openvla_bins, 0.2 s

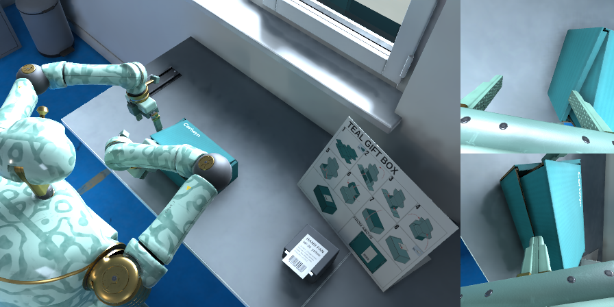R -208 29 1350, 42 14 90, 58 -80 -15, 0. L -276 -99 1485, 12 67 73, 70 47 -54, 110. Base. Camera 1261, 0 -57 -82

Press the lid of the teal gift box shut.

127 124 120 128 128 128 0 128 128 128 128 128 128 255 128 128 128
